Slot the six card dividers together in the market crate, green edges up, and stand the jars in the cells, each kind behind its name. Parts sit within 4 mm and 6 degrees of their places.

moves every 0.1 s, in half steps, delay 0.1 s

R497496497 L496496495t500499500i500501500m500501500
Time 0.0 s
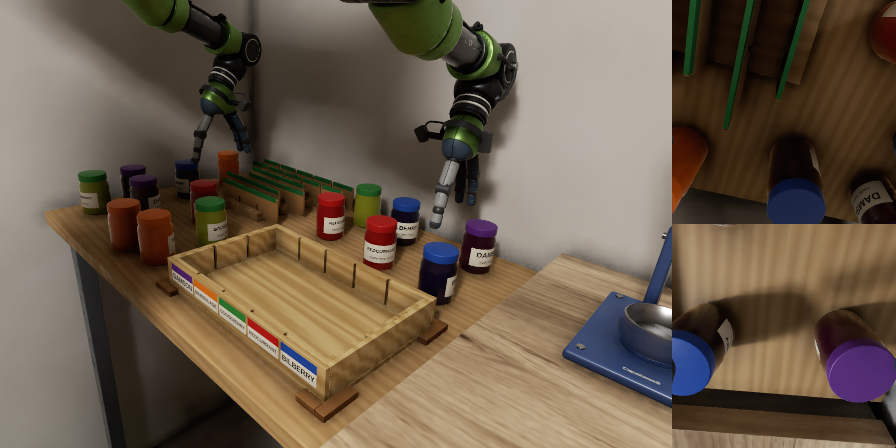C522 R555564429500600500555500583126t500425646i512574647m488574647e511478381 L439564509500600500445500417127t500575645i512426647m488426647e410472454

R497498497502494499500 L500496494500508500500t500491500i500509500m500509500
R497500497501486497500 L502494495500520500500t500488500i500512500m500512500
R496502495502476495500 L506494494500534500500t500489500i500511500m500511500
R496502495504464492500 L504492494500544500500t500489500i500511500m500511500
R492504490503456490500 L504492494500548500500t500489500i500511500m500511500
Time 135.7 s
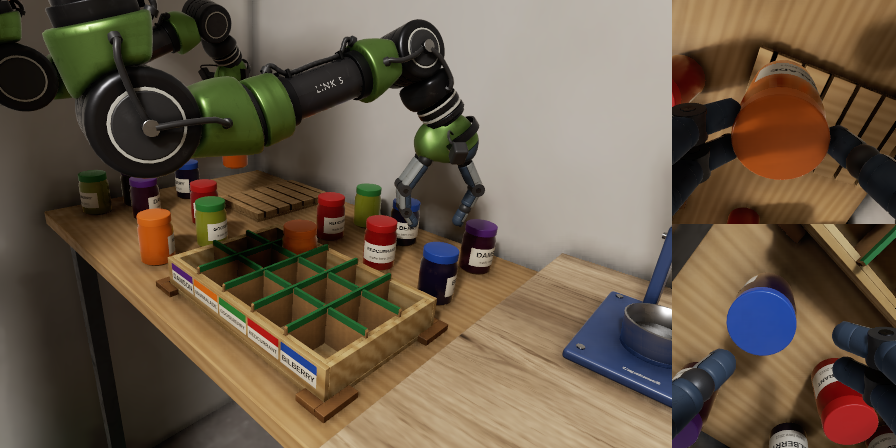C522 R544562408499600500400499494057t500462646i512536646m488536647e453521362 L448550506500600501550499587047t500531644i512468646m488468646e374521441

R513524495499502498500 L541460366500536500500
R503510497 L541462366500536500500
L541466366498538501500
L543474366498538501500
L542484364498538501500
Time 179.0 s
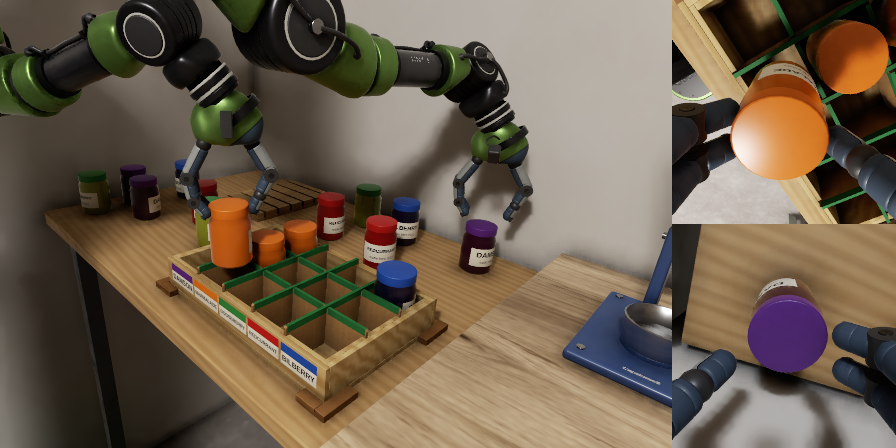C522 R572566436500600500406500534056t500463645i512536646m488536646e487498390 L468556397500600501598500518048t500531644i512467647m488467646e372522423

hold
hold
hold
R495506498t500497500i500503500m500503500 L498504501
R493516498 L496512501
R492528496 L496520501
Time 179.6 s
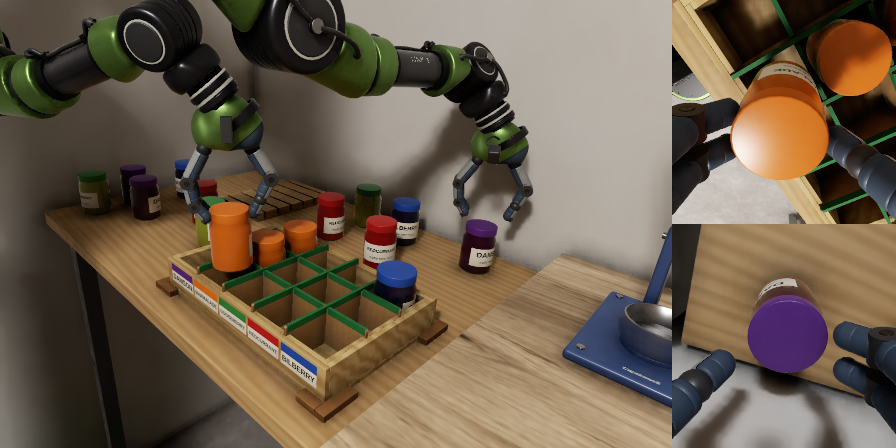C522 R572567436500600500406500534059t500461645i512537646m488537646e487498390 L468557397500600501598500518048t500531644i512467647m488467646e372522423

R495532498 L496526501
R496530499 L498536501
R496526499 L498546501
L497552499
L497550499
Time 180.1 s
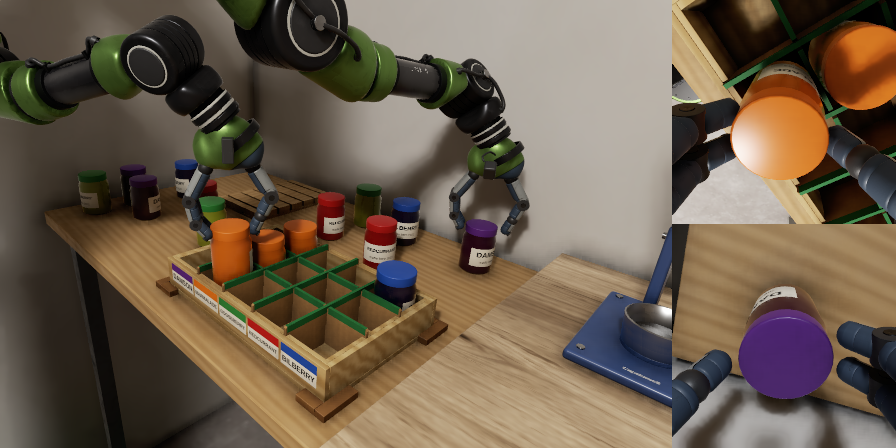C522 R572573435499600500406499534061t500460645i512539646m488539646e488497390 L468565397500600501598500518048t500531644i512467647m488467646e371522423

L497542499
L496530499
R497498499
Lt500473491m500524493
L498500501
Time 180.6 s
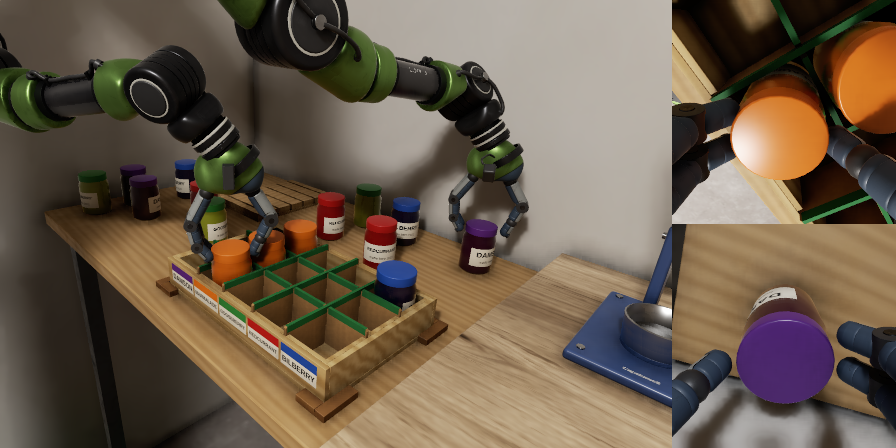C522 R572574435500600500406500534061t500460645i512539646m488539646e488497390 L468572397500600501598500518048t500531644i512467647m488467646e370522424

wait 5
R496494501
hold
hold
R496496499
hold
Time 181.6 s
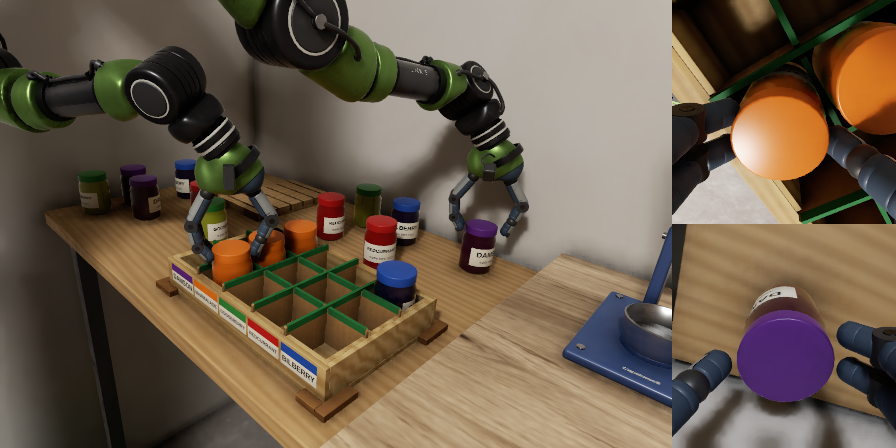C522 R572574435500600500406500534061t500460645i512539646m488539646e488496390 L468572397500600501598500518048t500531644i512467646m488467646e370522424

hold
R496498499
Rt500508500i500492500m500492500 Lt500486497i500513498m500513498
Rt500503500i500498500m500498500 Lt500499500i500501500m500501500
Rt500512498i500491499m500491499 Lt500501500i500499500m500499500
Rt500505500i500495500m500495500 L497496499t500502500i500497500m500497500
Rt500499500 L497488499m500497500
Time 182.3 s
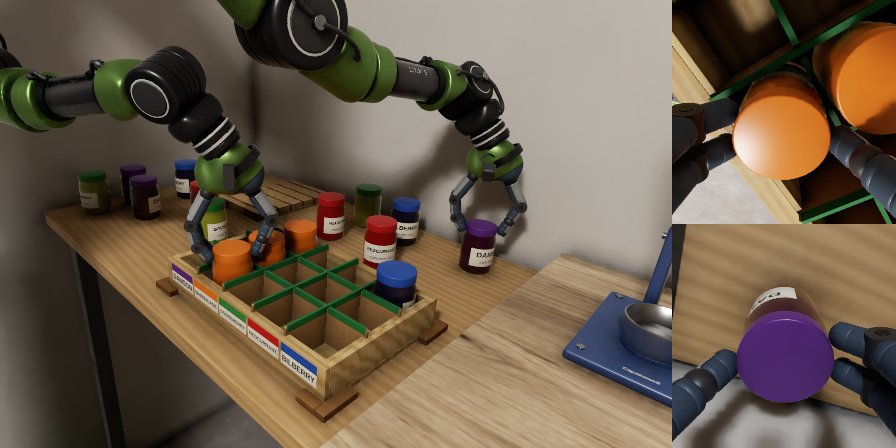C522 R572574435500600500406500534050t500466645i512533646m488533646e488497390 L468572397500600501598500518052t500534645i512465647m488466646e370522424

Rt500508499i500494499m500494499 L496474499t500501500i500498500
Rt500521495i500486497m500487497 L492460507500498500500i500499500m500499500
Rt500531489i500479494m500479494 L481452519500496500500
R496490499 L465454544500488500500t500501500
R496478499t500529490i500477494m500477494 L443466572500480500500
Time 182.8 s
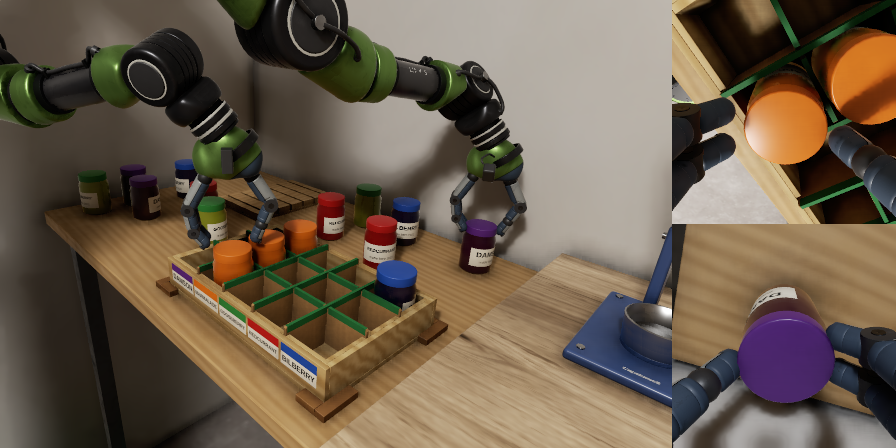C522 R572574435500600500406499534046t500468644i512532646m488532646e488497390 L467566399500600501598500519055t500535645i512464647m488464646e370522424

R492454501499498498500 L426480595500470500500t500502500
R485428499499496498500 L413492608500462500500
R463408498500492500500 L410498611500456500500t500501501
R439398496500490500500 L412500610500454500500
R413400495500486500500 L416502604500452500500
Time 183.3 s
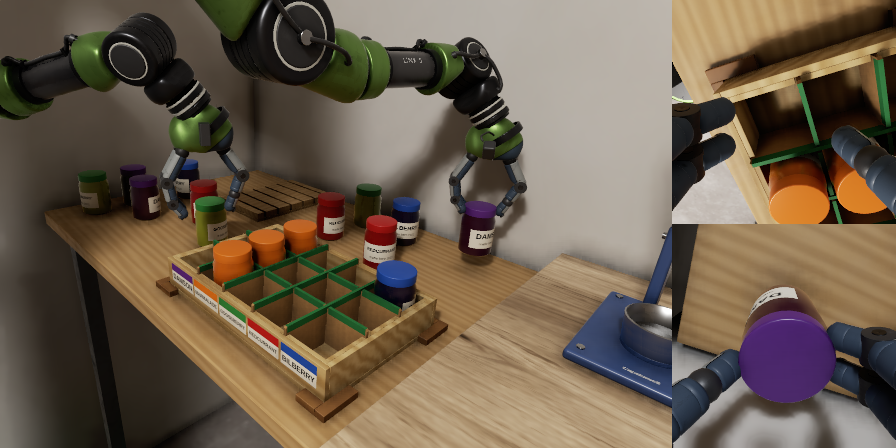C522 R569563435500600500405500531046t500469644i512532646m488532646e484500388 L453563418500600500591500541057t500537645i512464647m488464646e355523429

R396406495500484500500 L419502601501450502500
R385412493500482500500 L423502598503450501500
R379422495499480503500 L426502597503450501500
R372436493499480503500 L428502594502450499500
R368454492499478503500 L429504592502450499500
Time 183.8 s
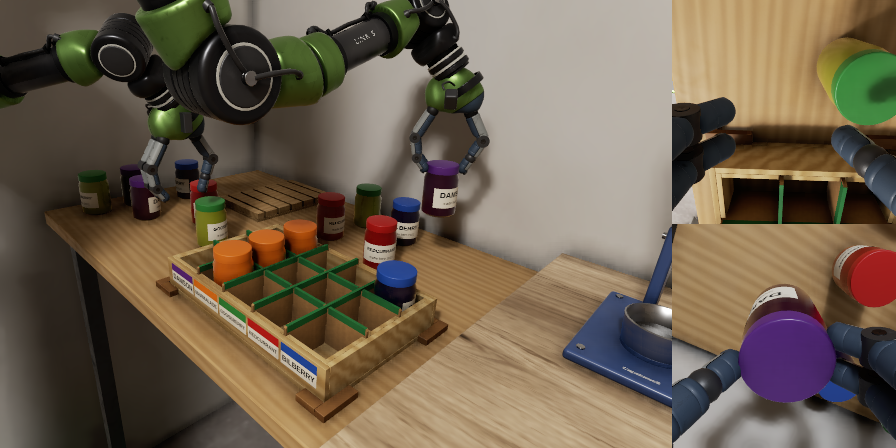C522 R548545435500600500402500520046t500469644i512532646m488532646e470511382 L437564439500600499572500570057t500537646i512464647m488464646e340522429

R361472492500478500500 L428502590502450499500
R359486491500476500500 L428502590503450501500
R357494492500478500500 L428502590501450502500
R357498492498478501500 L429502592500450500500
R357500492499478503500 L427504592500450500500
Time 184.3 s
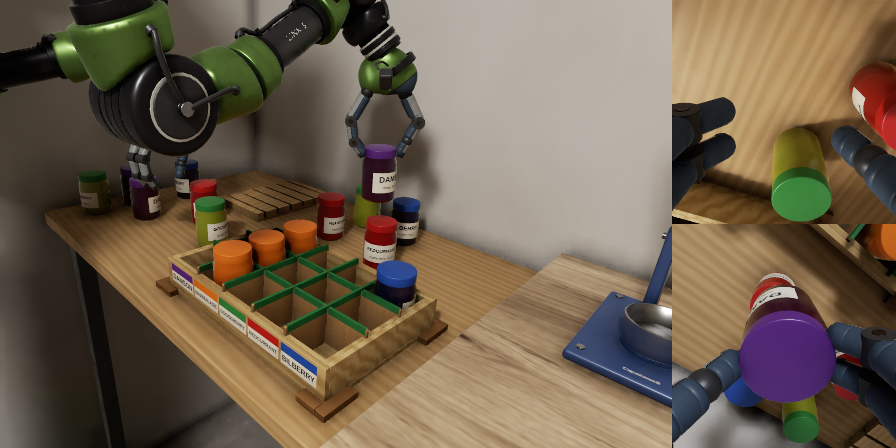C522 R520541433501600501400501505046t500469644i512532646m488532646e454519373 L423564457500600499543501590057t500537646i512464647m488464646e332520424

R357500492499478503500 L426502595503450501500
R359500493501480502500 L423502600503450501500
R361500492500480500500 L420502603503450501500
R374510492500484500500 L416502609503452501500
R393526492501486502500 L415502611503454501500
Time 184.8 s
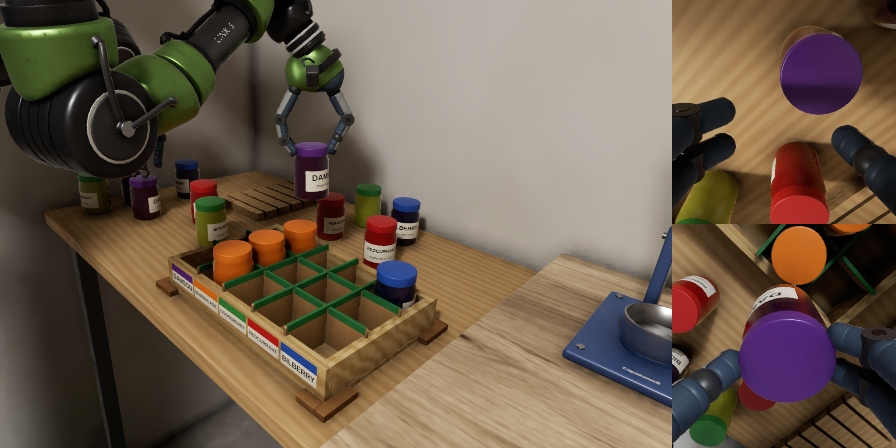C522 R492541432501600500401501490046t500469644i512532646m488532646e441522361 L408565477500600499510501600057t500537646i512464647m488464646e334519414

R421548494499488503500 L416502609503460501500
R450568497501490502500 L424502602503466501500
R474572499 L437502584501476502500
R489562498501496502500 L453502564501484502500
R495542498 L469500539
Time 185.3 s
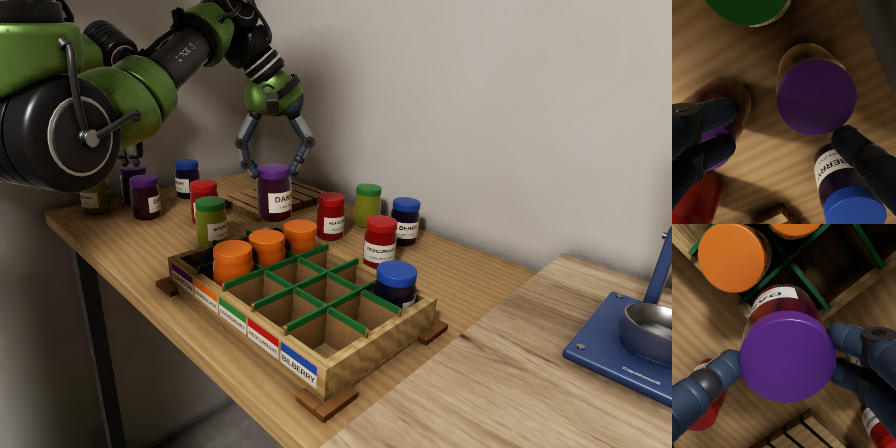C522 R479552432500600500401500483046t500469644i512532646m488532646e436523351 L393566498500600499485501599057t500537646i512464647m488464646e344521411

R497522497500498500500 L483498519
L491498505
L496498501502500499500
hold
L499500498
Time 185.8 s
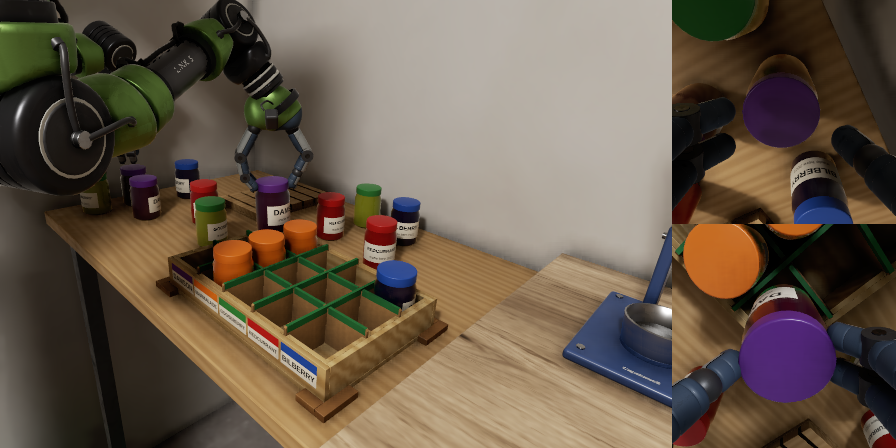C522 R479557432500600500402500482046t500469644i512532646m488532646e435523349 L390566502500600500482500598057t500537646i512464647m488464646e347521412

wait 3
R501496497
R501498497 L501498496
hold
hold
L499498498
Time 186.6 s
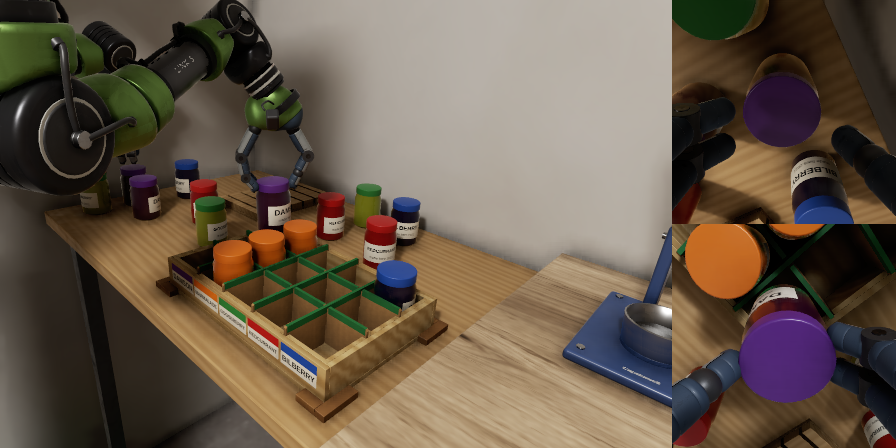C522 R479557432500600500402500482046t500469644i512532646m488532646e435523349 L391566501500600500482500598057t500537646i512464647m488464646e347521412

Ri500476493m500476493
hold
Lt500503500i500497500m500497500
R499500498 L497504499
R499504498 L497508497
R499508498 L497512497
R501508497 L497514497
R501508497 L497514497
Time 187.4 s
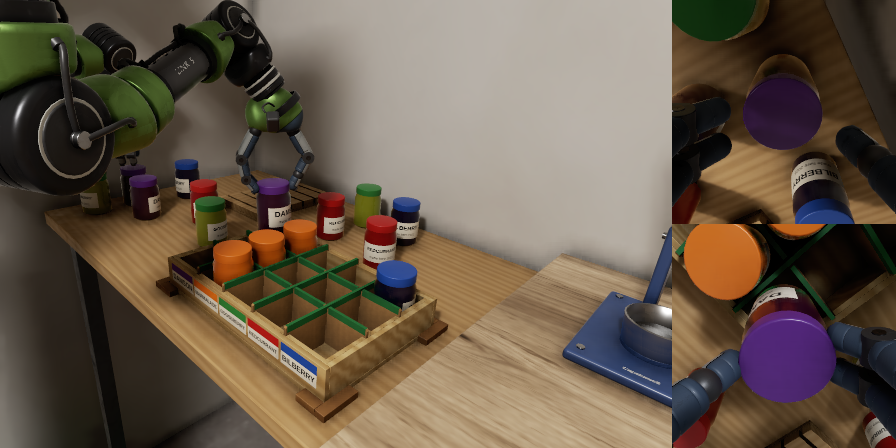C522 R479558432500600500402500482046t500469644i512532646m488532646e435523349 L390567501500600500482500598062t500540646i512461647m488461646e347521412

R500506500 L497514497
R499508498 L499514498
R497506499 L499514498
R499508498 L499514498
R499506498 L499514498
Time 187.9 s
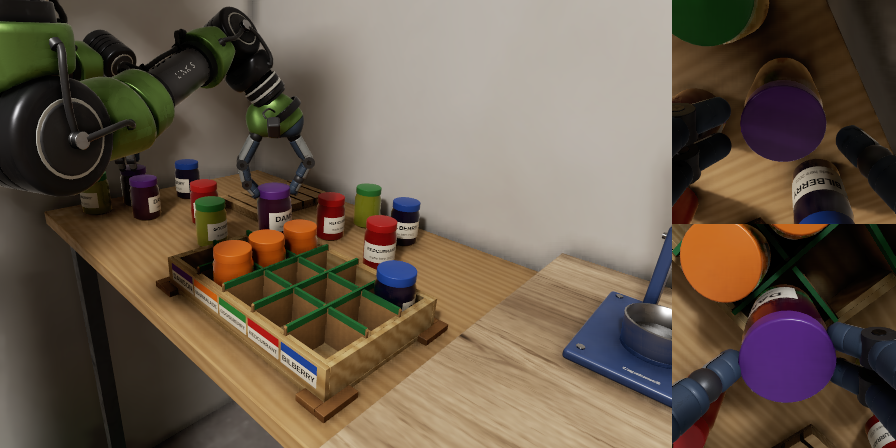C522 R479560432500600500402500482046t500469644i512532646m488532646e435523349 L390570501500600500482500598062t500540646i512461647m488461646e347521411

R499508498 L499512498
R499510498 L499510498
R499512498 L497508499
R499512498 L497506499
R499512498 L497504499
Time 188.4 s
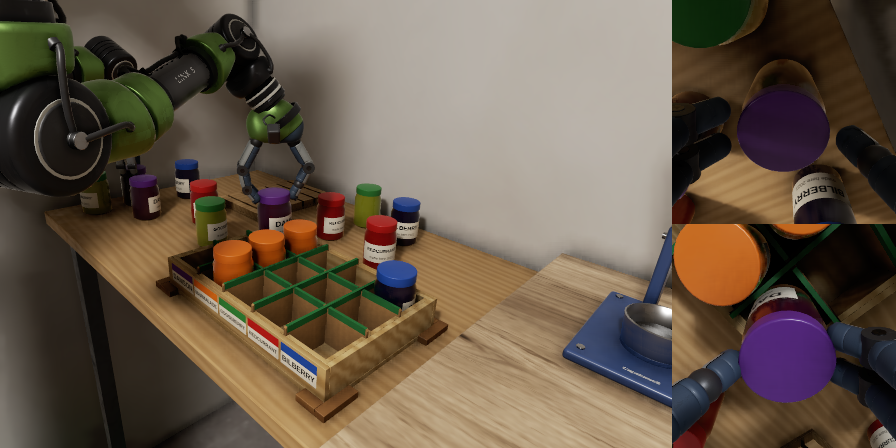C522 R480562432500600500402500482046t500469644i512532646m488532646e435523348 L390572501500600500482500598062t500540646i512461647m488461646e347521411

R497512497 L499504498
R497512497 L499504498
R497512499 L499506498
R499512498
R499512498
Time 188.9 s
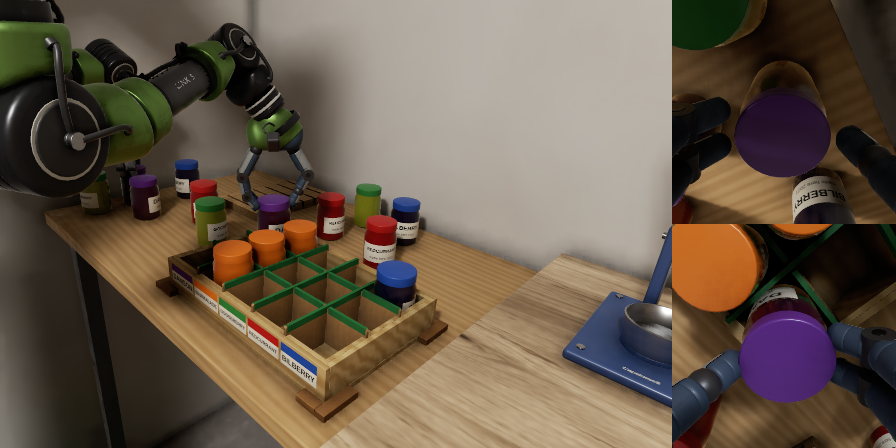C522 R479565432500600500402500482046t500469644i512532646m488532646e435523348 L390574501500600500482500598062t500540646i512461647m488461646e346521411

R499514498t500527491
R499514498
R499512498
R499512498
R499512498
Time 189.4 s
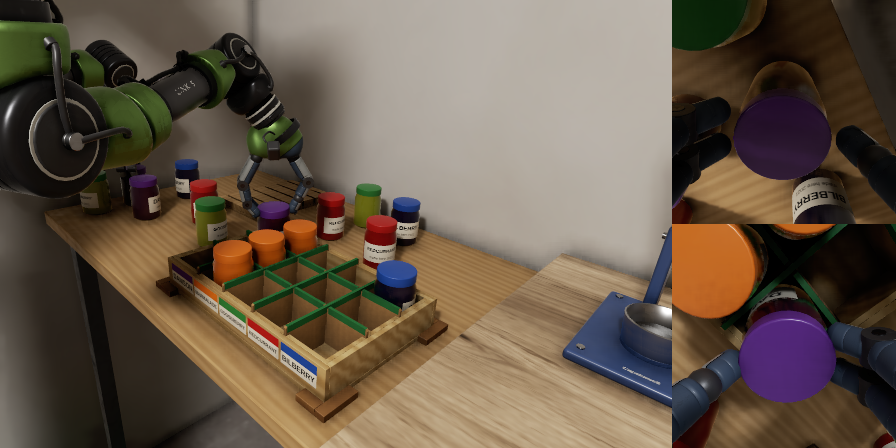C522 R479568432500600500402500482046t500469644i512532646m488532646e435523347 L390574501500600500482500598062t500540646i512461647m488461646e346521411

R499512498
R499512498
R499512498
R499510498
hold
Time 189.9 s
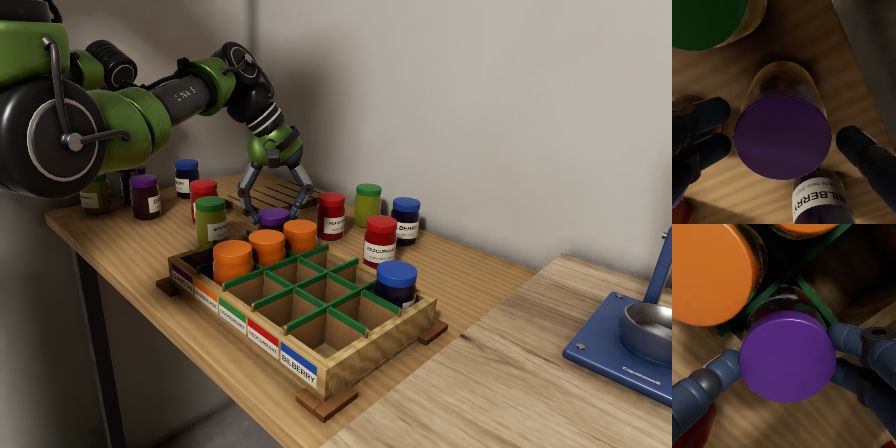C522 R479571432500600500402500482046t500469644i512532646m488532646e435523347 L390574501500600500482500598062t500540646i512461647m488461646e346521411

hold
hold
R497502499t500514497i500487498m500488498 Lt500492500i500508500m500508500
Rt500501500i500500501m500500501 Lt500497500i500502500m500502500
R497500499t500499500i500501500m500501500 Lt500488498i500509499m500509499
R497498499t500498500i500503500m500503500 Lt500495500i500505500m500505500
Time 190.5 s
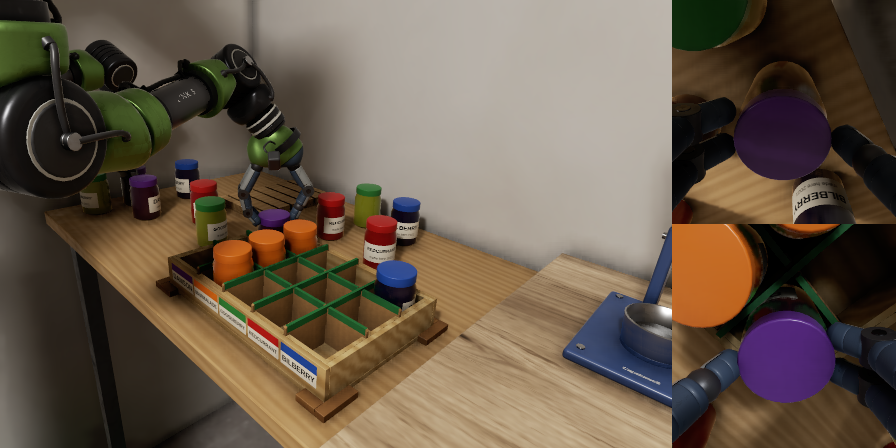C522 R480572432500600500402500482048t500467645i512533647m488532646e435523347 L390574501500600500482500598054t500536646i512465647m488465646e347521411

R499484498t500498500i500503500m500503500 Lt500501500i500505500
R501466497i500502500 Lt500492498i500505499m500505499
R510442498499498498500m500501500 Lt500480494i500513497m500513497
R527428499 L499496498t500469489i500520494m500521494
R560434502500496500500t500499500 L499484498i500521494m500522494
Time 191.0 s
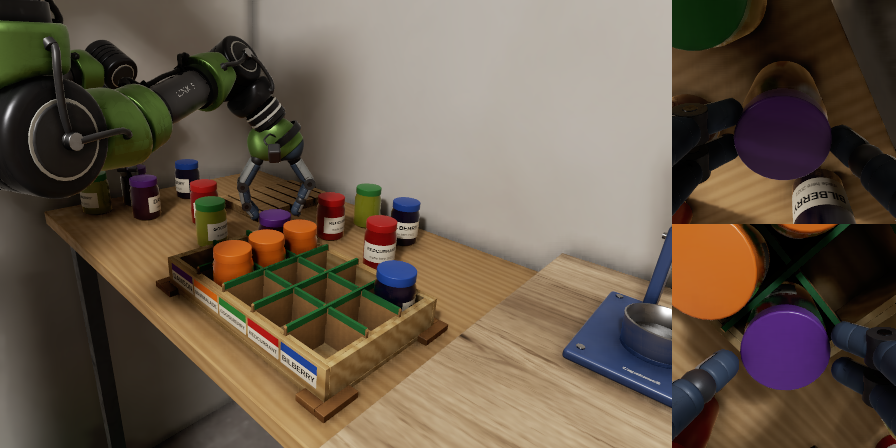C522 R480568432500600500402500482054t500465645i512536647m488536647e435523348 L390574501500600500482500598048t500533645i512468646m488468646e347521411

R593450505500494500500m500501500 L499466498t500471490i500523494m500523494
R622472507500490500500t500498501 L499436498500506500500
R637488508500488500500 L501408497500514500500
R645496507502488499500 L504382492500524500500
R645504507502488499500i500501500 L512372485500530500500
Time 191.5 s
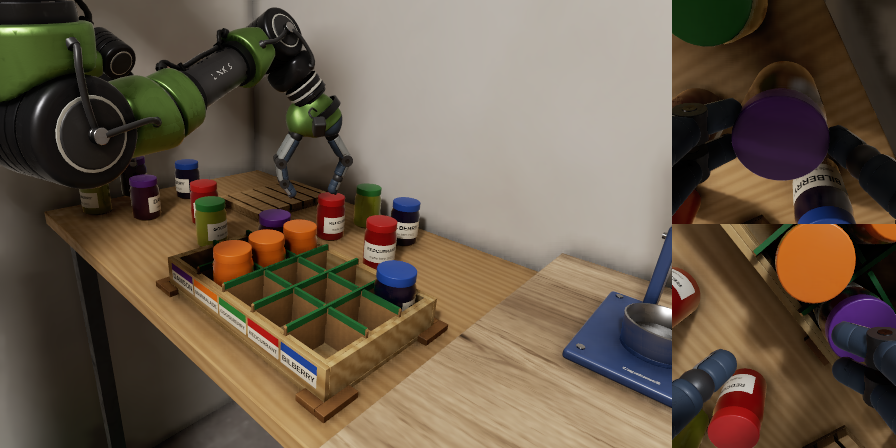C522 R495559433500600500403500478056t500463645i512536647m488536647e439523357 L390568501500600500484500599047t500531644i512468646m488468646e347521412

R632516506502490499500 L528384466500536500500
R613530506501492497500 L548408444500538500500
R582536503501494497500 L570440424500542500500
R551534501 L586468408500546500500
R525522499 L592486401500550500500
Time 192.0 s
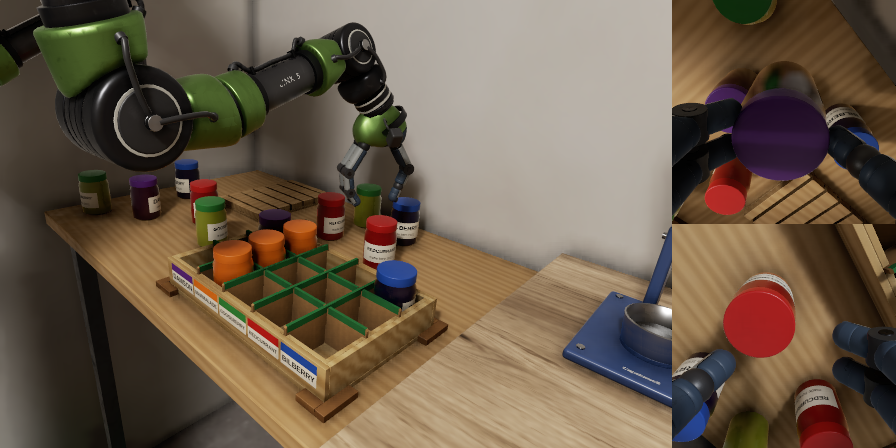C522 R523563435500600500405500470057t500462646i512536647m488536647e450521366 L397546494500600500509500600047t500531644i512468646m488468646e346521413

R510512498 L591496399500552500500
L590498402499552498500
R500500500500500500500 L589500404497550499500
L589500404497550499500
L590500406497550499500
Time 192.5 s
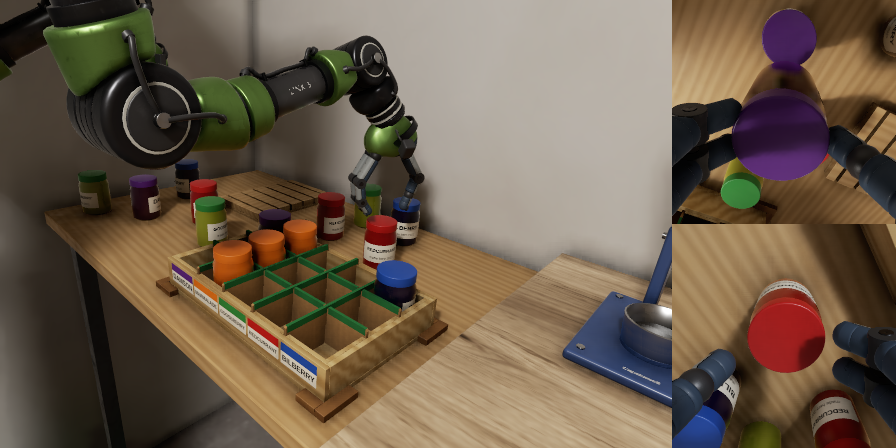C522 R527566435500600500405500470057t500462646i512536647m488536647e451520367 L415544475500600501542499591047t500531644i512468646m488468646e339521418

L590498406499552498500
L588498407499552498500
L589498404499552498500
L591498404498552501500
L594500400498550501500
